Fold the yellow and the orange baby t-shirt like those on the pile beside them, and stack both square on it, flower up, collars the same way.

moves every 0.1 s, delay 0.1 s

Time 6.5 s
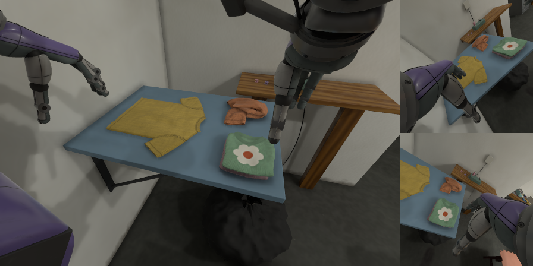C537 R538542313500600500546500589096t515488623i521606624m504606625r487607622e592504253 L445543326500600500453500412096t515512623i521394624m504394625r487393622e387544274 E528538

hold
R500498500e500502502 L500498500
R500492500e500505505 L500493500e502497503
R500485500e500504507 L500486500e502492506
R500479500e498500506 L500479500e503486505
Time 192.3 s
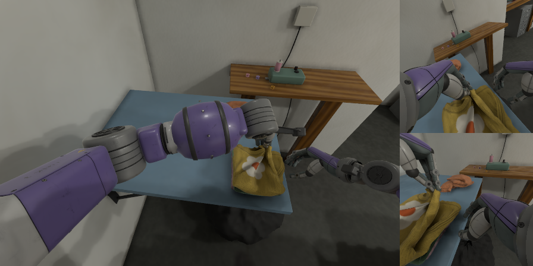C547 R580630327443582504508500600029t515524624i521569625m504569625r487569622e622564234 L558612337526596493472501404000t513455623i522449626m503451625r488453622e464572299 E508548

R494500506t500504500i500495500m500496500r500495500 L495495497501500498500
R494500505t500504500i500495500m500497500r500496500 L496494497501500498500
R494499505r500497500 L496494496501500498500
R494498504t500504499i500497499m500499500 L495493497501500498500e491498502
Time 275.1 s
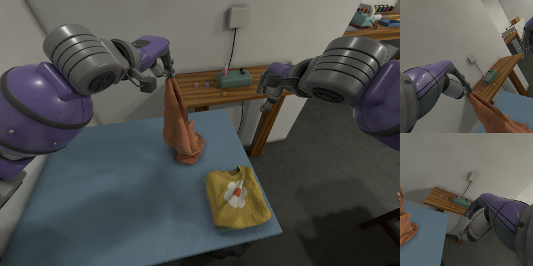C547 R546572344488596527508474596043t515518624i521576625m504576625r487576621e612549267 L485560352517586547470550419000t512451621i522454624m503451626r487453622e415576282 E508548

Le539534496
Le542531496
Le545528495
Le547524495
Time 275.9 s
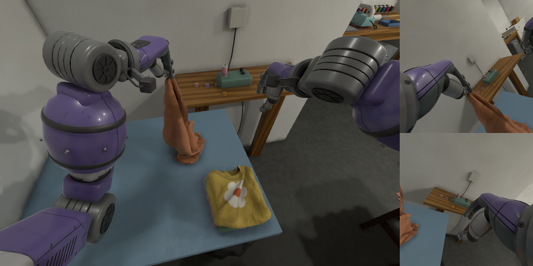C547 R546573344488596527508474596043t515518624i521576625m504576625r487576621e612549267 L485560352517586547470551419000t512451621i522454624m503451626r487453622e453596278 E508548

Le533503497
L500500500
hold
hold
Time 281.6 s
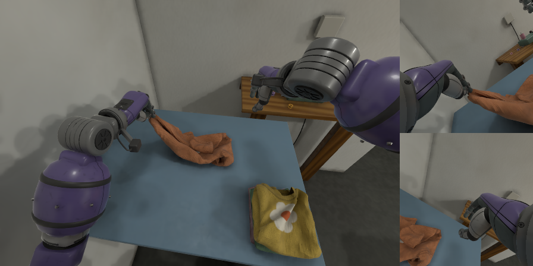C547 R541578346490598520509481598034t515524624i521573625m504574625r487573621e607550272 L467593350513585552478553418000t512451621i522454624m503451626r487453622e439607247 E508548

R486516508494501498500t499500500i500500501m500500501
R485517508493500498500t499494502i500502501m500499501
R485519508493500498500
R484520508493501498500t500494501m500499500
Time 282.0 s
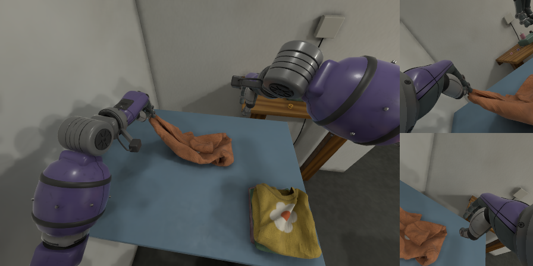C547 R535585349493599510509490599033t515524625i521572626m504572626r487572621e599552279 L467593350513585552478553418000t512451621i522454624m503451626r487453622e439607247 E508548

R483521508493501498500
R483522508493501498500
R484522508492501498500e477502513
R484523508492501498500e476502513
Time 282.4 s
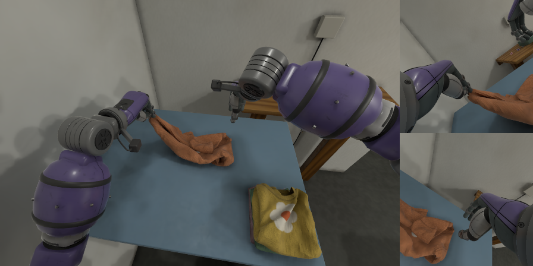C547 R528594352496600499510501599035t515522624i521572626m504572626r487572621e590555284 L467593350513585552478553418000t512451621i522454624m503451626r487453622e439607247 E508548

R484523508492501498500e475503512
R484524507493501498500e474506511
R484522507494501498500e475505509
R485523506494501499500
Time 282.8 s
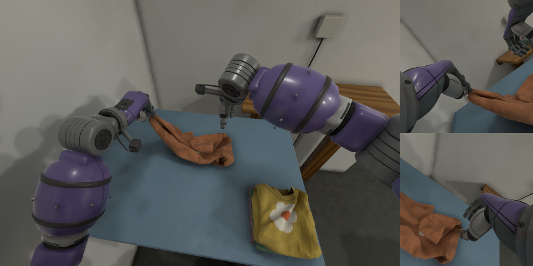C547 R521604355499599488512512599035t515522624i521572626m504572626r487572621e579556289 L467593350513585552478553418000t512451621i522454624m503451626r487453622e439607247 E508548

R487521505495500499500
R488521504496500499500
R489519504496500499500
R490519503496501499500
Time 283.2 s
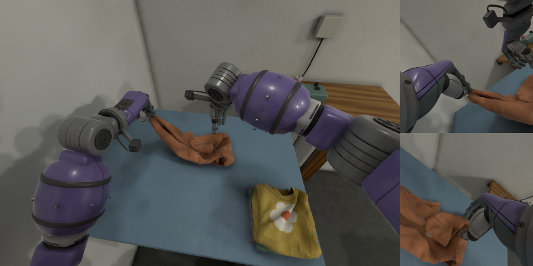C547 R516612357500598481512519597035t515522624i521572626m504572626r487572621e570559291 L467593350513585552478553418000t512451621i522454624m503451626r487453622e438607247 E508548

R491517503497500499500
R492515502497500499500
R493513502497500499500
R494511502
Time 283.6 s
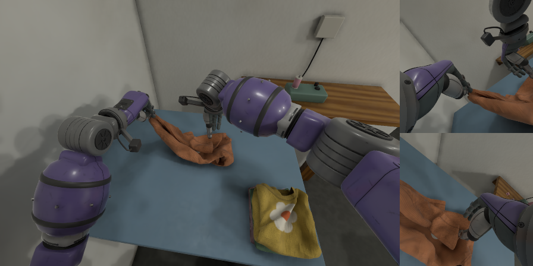C547 R513619357502597476513523596035t515522624i521572626m504572626r487572621e563560291 L467593350513585552478553418000t512451621i522454624m503451626r487453622e439607247 E508548

R496507501499500500500
hold
hold
R501500500
hold
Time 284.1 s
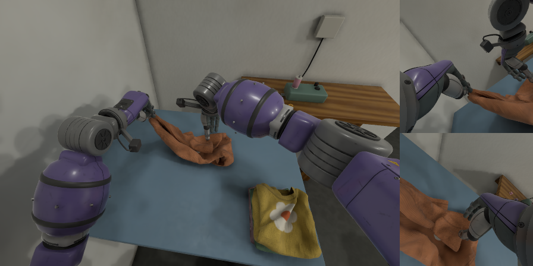C547 R512621358502597475513524596035t515522624i521572626m504572626r487572621e561561292 L467593350513585552478553418000t512451621i522454624m503451626r487453622e438607247 E508548

hold
R500503500499500500500
R500506499498500500500
R500509499497500500500
R500510499496500501500
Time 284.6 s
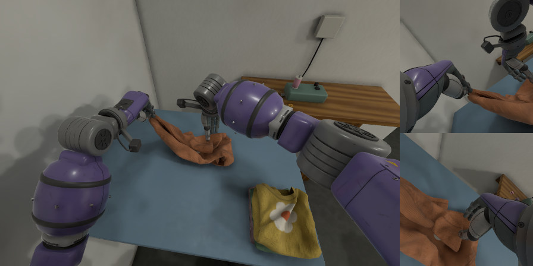C547 R512622357502596474513526596035t515522624i521572626m504572626r487572621e560562291 L467593350513585552478553418000t512451621i522454624m503451626r487453622e438607247 E508548

R500512499496500501500
R500512499496500501500
R500512498496500500500
R500511498496500500500
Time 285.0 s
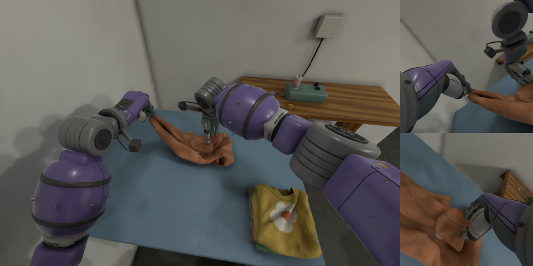C547 R512627357501595468513532594035t515522624i521572626m504572626r487572621e556563291 L467593350513585552478553418000t512451621i522454624m503451626r487453622e438607247 E508548

R501510499497500500500
R501508500498500501500
hold
hold
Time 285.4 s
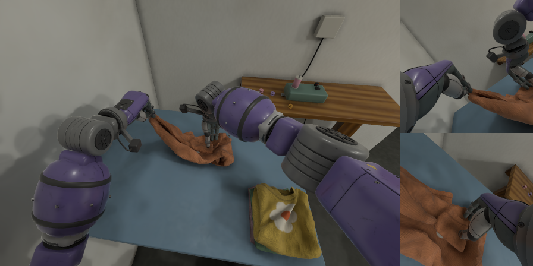C547 R512631356500593464512536593035t515522624i521572626m504572626r487572621e554564291 L467593350513585552478553418000t512451621i522454624m503451626r487453622e438607247 E508548

hold
R500500500
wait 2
R500501499t500506500i500494500m500495500r500495500
R500502499502500499500
Ri500494500m500494500r500495500
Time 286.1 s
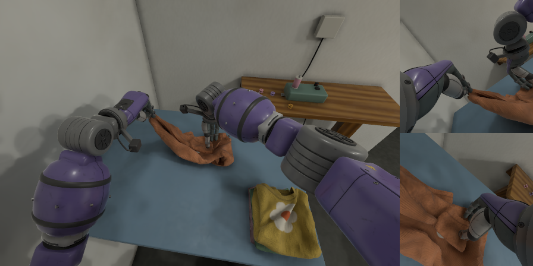C547 R512631356500593464512535593030t515524624i521569626m504569626r487570621e555564291 L467593350513585552478553418000t512451621i522454624m503451626r487453622e439607247 E508548

R500502500502500500500t500505500i500494500m500494500r500495500
R500501500502500500500t500504500i500494500m500494500r500495500
Rt500504500i500493500m500494500r500495500
R500500500501501500500t500504500i500493500m500494500r500495500
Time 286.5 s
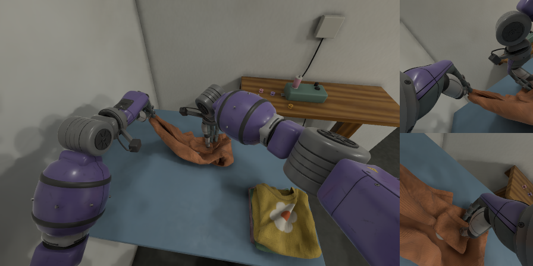C547 R512632356501595467513532594016t515530624i521562626m504562626r487564621e556565290 L467593350513585552478553418000t512451621i522454624m503451626r487453622e438607247 E508548

R500500500501501500500t500505500i500493500m500494500r500495500
R500500500501500500500t500505500i500493500m500494500r500495500
Rt500505500i500493499m500494500r500495500
R500500500501500500500t500505499i500492498m500494499r500495500
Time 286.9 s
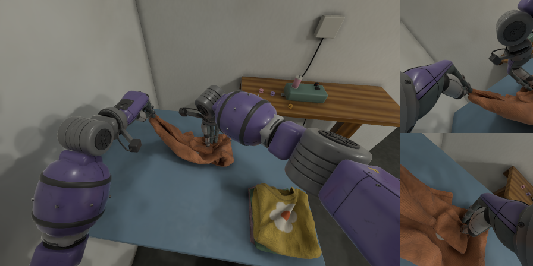C547 R512632356501595469513531594004t515535625i521554626m504555626r487558622e556565290 L467593350513585552478553418000t512451621i522454624m503451626r487453622e438607247 E508548

R500500500t500506499m500494499r500495500
R500500500501500499500t500506500m500494500r500495500
R500500500t500503500i500497499m500498500r500494500
R500500500501500500500t501518493i499488495m500495497r500495500
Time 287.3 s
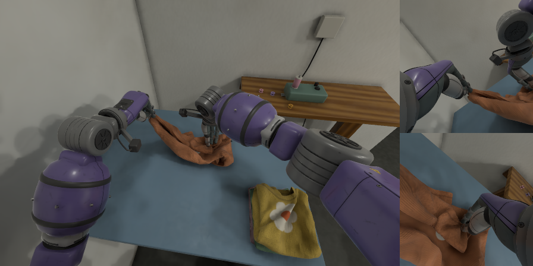C547 R512632356501595470513530595000t515537625i521551626m504549626r487551622e557565290 L467593350513585552478553418000t512451621i522454624m503451626r487453622e438607247 E508548

R500500500502500500500t504535483i497478490m501490494e504498501
Rt506545473i496471484m502487492
hold
hold
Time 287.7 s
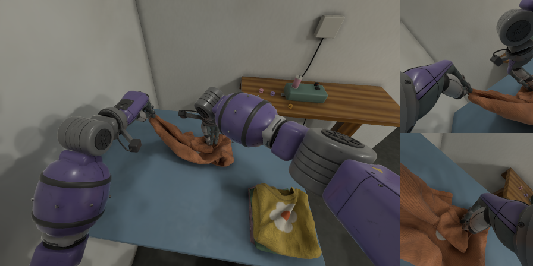C547 R512632356501596472513528595000t513545623i522550626m503545623r487547622e558565290 L467593350513585552478553418000t512451621i522454624m503451626r487453622e438607247 E508548

Rt508536477m502490494
Rm503488494
hold
hold
R501495500502500500500t508535478
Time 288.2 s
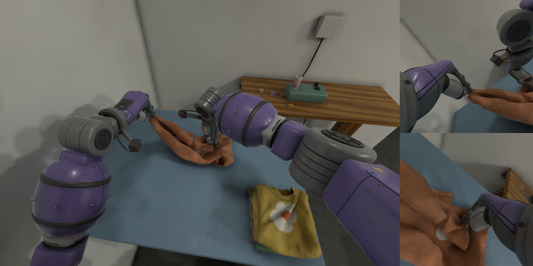C547 R512632356502596471513528595000t513548622i522549625m503546625r487547622e558565290 L467593350513585552478553418000t512451621i522454624m503451626r487453622e438607247 E508548

R502490500503500501500
R503485499504500501500
R504483499505500501500
R505480499505501501500t508534477
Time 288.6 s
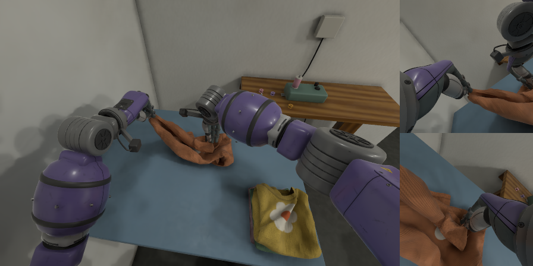C547 R513627356501597476513524596000t513549622i522550625m503547625r487547622e563564290 L467593350513585552478553418000t512451621i522454624m503451626r487453622e438607247 E508548

R505478499505501501500
R505477498507500501500
R506477498508500501500
R507476497509500500500
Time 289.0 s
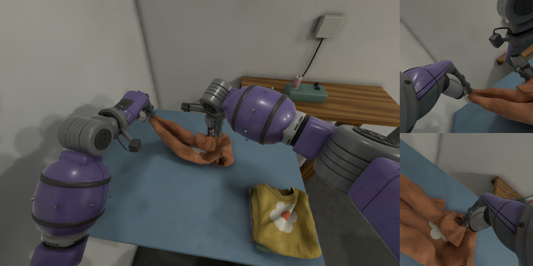C547 R515618356499599485513515598000t513549622i522550625m503547625r487547622e571562289 L467593350513585552478553418000t512451621i522454624m503451626r487453622e439607247 E508548

R507475498509500500500m503487492e520491497
R507477498509500501500
R507478498508500501500
R507481497507500500500
